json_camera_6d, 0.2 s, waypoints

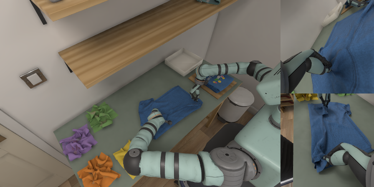R 394 44 1090, 45 86 23, -83 31 47, 0, tips 19 51 100, 13 53 105, 4 36 99. L 100 155 1029, 6 57 82, 6 82 -57, 0, tips 9 -40 103, 19 -41 105, 3 -40 104. Base. Camera 1720, -7 -62 -78
{"right": {"position": [0.394, 0.044, 1.090], "rotation": [-0.332, 0.406, -0.851, -0.828, 0.307, 0.469], "gripper": 0.000, "thumb": [0.019, 0.051, 0.100], "index": [0.013, 0.053, 0.105], "middle": [0.004, 0.036, 0.099]}, "left": {"position": [0.100, 0.155, 1.029], "rotation": [0.996, -0.088, -0.015, 0.064, 0.820, -0.569], "gripper": 0.000, "thumb": [0.009, -0.040, 0.103], "index": [0.019, -0.041, 0.105], "middle": [0.003, -0.040, 0.104]}, "base": [0.000, 0.000, 0.000]}

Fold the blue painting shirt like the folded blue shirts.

{"right": {"position": [0.392, 0.040, 1.093], "rotation": [-0.352, 0.265, -0.898, -0.768, 0.466, 0.439], "gripper": 0.000, "thumb": [0.018, 0.070, 0.086], "index": [0.017, 0.031, 0.095], "middle": [0.004, 0.036, 0.099]}, "left": {"position": [0.103, 0.161, 1.030], "rotation": [0.996, -0.089, -0.015, 0.065, 0.820, -0.569], "gripper": 0.000, "thumb": [0.018, -0.071, 0.083], "index": [0.015, -0.019, 0.092], "middle": [0.005, -0.030, 0.098]}, "base": [0.000, 0.000, 0.000]}
